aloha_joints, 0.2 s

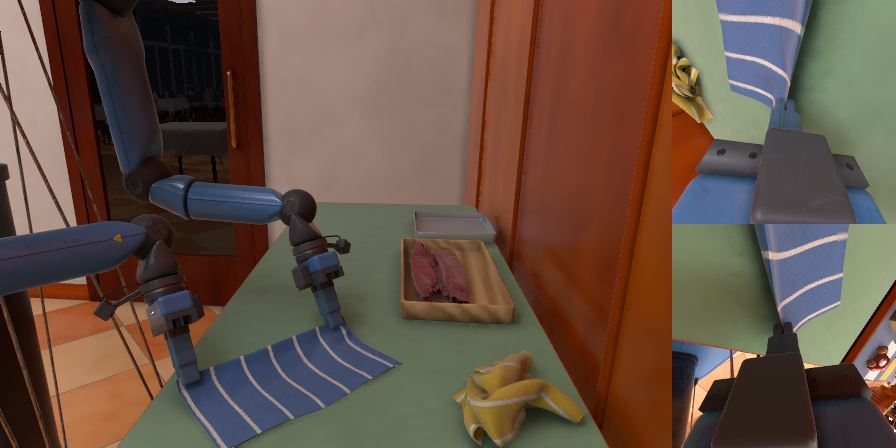R joints -52 -16 104 -30 -91 7, 316 -99 33, 36 -36 -86, 61 -61 51, 3. L joints -6 0 88 20 -66 -133, 513 97 32, 36 -35 -87, -61 62 -50, 2. Torso joints 729. Base. Camera 626 -710 468, -13 95 -29, 99 13 -1
[-0.112, 0.006, 1.540, 0.348, -1.144, -2.329, 0.03, -0.900, -0.283, 1.816, -0.527, -1.593, 0.120, 0.03, 0.729, 0.000, 0.000, 0.000]

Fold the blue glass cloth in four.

[-0.092, -0.016, 1.538, 0.359, -1.129, -2.359, 0.00, -0.942, -0.276, 1.786, -0.518, -1.594, 0.168, 0.05, 0.729, 0.000, 0.000, 0.000]
